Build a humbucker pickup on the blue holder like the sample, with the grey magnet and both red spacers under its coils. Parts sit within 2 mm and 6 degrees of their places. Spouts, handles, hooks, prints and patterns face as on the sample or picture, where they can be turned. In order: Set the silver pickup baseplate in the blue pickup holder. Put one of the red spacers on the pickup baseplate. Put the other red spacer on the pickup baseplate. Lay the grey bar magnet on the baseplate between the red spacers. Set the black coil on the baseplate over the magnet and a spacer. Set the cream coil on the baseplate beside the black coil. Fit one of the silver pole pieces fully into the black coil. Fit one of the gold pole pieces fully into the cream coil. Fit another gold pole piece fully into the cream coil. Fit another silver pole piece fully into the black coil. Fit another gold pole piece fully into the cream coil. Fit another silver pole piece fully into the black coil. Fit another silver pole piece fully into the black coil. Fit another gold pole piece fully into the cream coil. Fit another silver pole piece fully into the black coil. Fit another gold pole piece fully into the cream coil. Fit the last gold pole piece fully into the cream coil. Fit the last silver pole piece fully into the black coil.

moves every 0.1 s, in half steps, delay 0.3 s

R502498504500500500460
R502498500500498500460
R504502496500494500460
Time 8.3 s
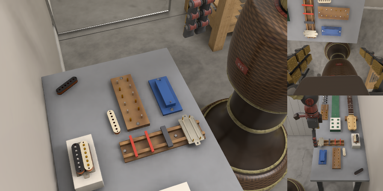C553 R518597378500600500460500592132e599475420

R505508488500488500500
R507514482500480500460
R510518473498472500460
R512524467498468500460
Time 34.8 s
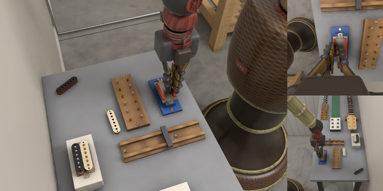C553 R518650372499600500405499469005e570494402

hold
R500498504
hold
R500498502
hold
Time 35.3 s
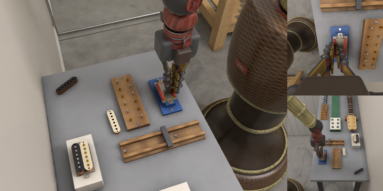C553 R518650372500600499405499469005e570494402

R502498502
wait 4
R502496502500500500510
R502494502500500500507
hold
hold
hold
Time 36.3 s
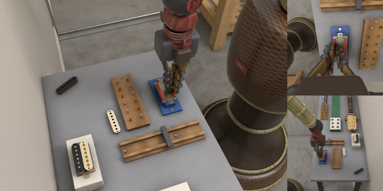C553 R518650372499600500405499469005e570494402

hold
hold
hold
R500488502500500500508
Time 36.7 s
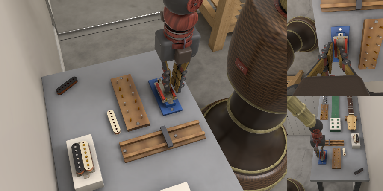C553 R519649372500600500405499469013e570494402

R500478500
R499466488
R498460472
R494466442
R493480418
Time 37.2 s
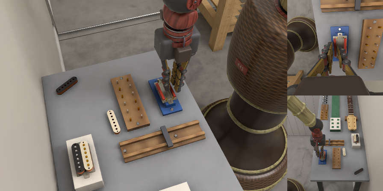C553 R518648372500600500405500469013e571493403

R490492402
R489498400
R492504410
R493508424
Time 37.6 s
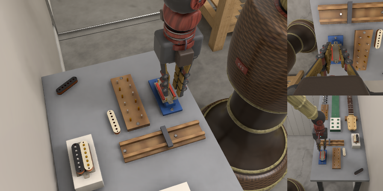C553 R517641360499600500405499469021e573492399

R496514442
R497520458
R499520478
R499516492
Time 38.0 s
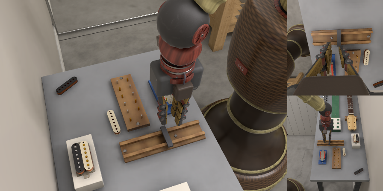C553 R515643340500600501405500469021e570497388

R500506500
hold
hold
R500498504502500500500
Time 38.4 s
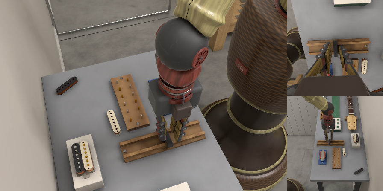C553 R515647334500600500405500469021e568501383

R500500504504500502500
R500504502506500504500
R500506504508500503500
R500508504508500501500
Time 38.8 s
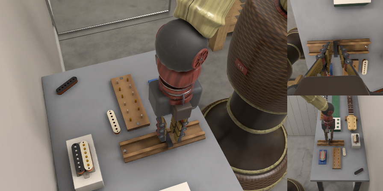C553 R515648334500600500405500469021e568502383

R500508504504500502500
R502508502
R502504504
hold
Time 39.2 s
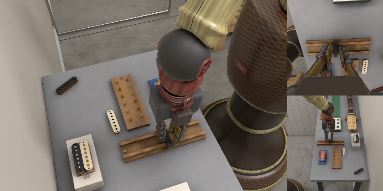C553 R515650334498600506405500469021e567503381

R500498502
hold
hold
R502496504500500500487
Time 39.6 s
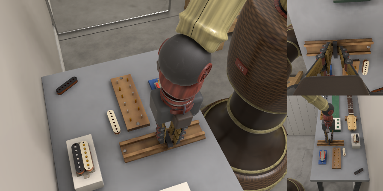C553 R515651334498600506405500469021e567504380

R502496504
hold
hold
hold
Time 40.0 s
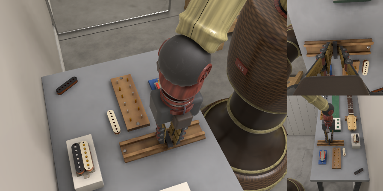C553 R515651334498600506405500469021e567504380

hold
hold
hold
R500496502500500500495
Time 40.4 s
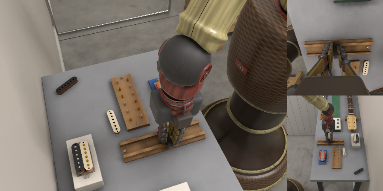C553 R515651334498600506405500469012e567504380

hold
hold
hold
R502488502
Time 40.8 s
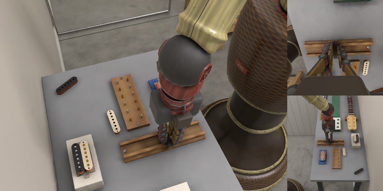C553 R515651334498600506405500469012e567504380

R502478504
R501462514498500500500
R502454528
R502456554496500498500
R503466578
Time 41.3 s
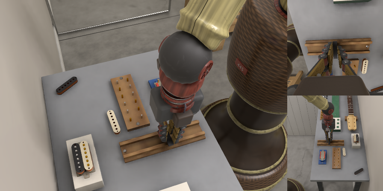C553 R515649334498600506405500469012e568503380

R504480594496500496500
R504492598496500498500
R504502592498500498500
R503504578498500498500
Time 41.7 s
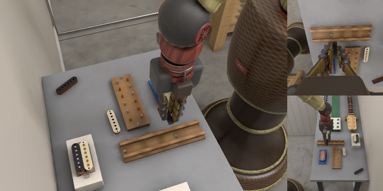C553 R515641347498600503405499469012e571496390

R502510560
R501516546500500500500
R502516526
R503514512
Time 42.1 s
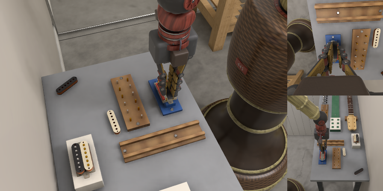C553 R515642365500600500405500469012e572492400

R502508504500500500500
hold
Re490496497
hold
